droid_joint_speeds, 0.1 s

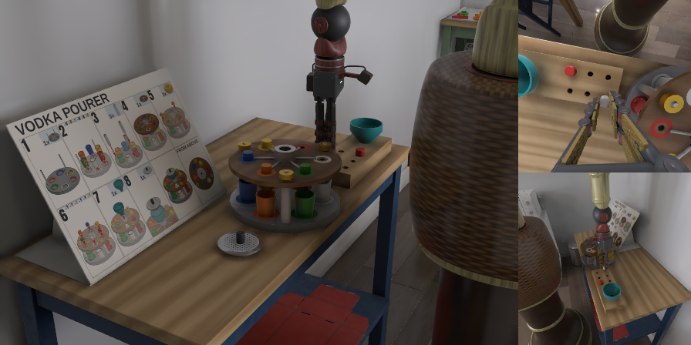R joints 21 40 19 120 -6 2 -20, 414 -149 901, -1 0 -100, -7 100 0, 19. Torso joints 412. Camera 37 1176 1448, 35 -84 -41, -93 -38 -1

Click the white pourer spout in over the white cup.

[-0.06, -0.40, -0.21, 0.33, 0.39, 0.29, -0.73, 0.93, 0.000]
